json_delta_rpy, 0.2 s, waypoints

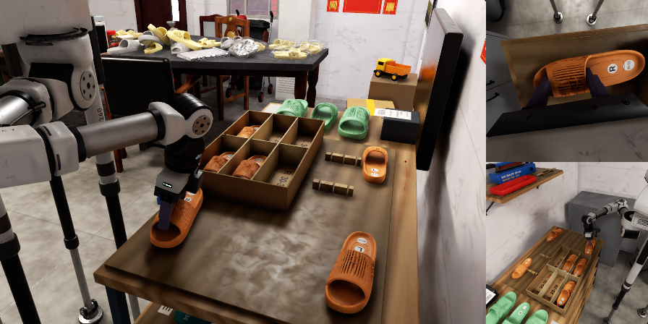R 503 3 60, -23 -8 -97, -29 96 -1, 63. Base. Camera 960 -475 513, -46 76 -46, 86 51 0

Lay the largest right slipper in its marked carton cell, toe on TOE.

{"arm": {"position": {"x": 0.9, "y": 2.0, "z": 48.1}, "rotation": {"roll": 0.0, "pitch": 0.1, "yaw": 0.0}, "grip": 0.50}}
